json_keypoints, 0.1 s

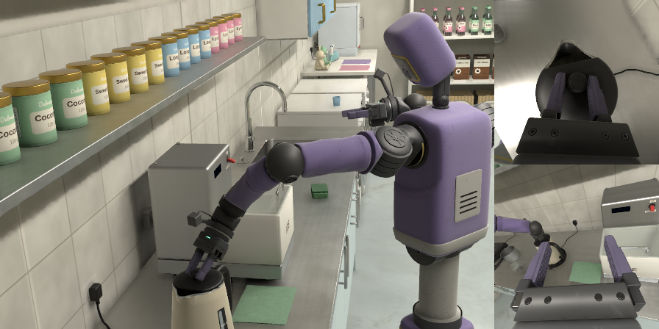R 307 24 1417, 48 87 -7, 86 -49 -16, 68. L 230 557 1149, -14 70 -70, 98 19 -1, 28. Camera -933 1123 1807, 81 -50 -30, -54 -84 -5
{"right": {"points": [249.4, -80.5, 1425.8, 269.7, 45.7, 1423.8, 345.2, 2.6, 1410.1]}, "left": {"points": [246.9, 473.7, 1233.8, 253.5, 561.8, 1149.1, 206.5, 552.8, 1149.6]}}

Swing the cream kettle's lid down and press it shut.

{"right": {"points": [248.9, -82.5, 1425.5, 269.3, 43.7, 1423.8, 344.8, 0.6, 1410.1]}, "left": {"points": [248.0, 466.0, 1254.8, 274.2, 557.8, 1169.9, 187.9, 541.3, 1170.8]}}
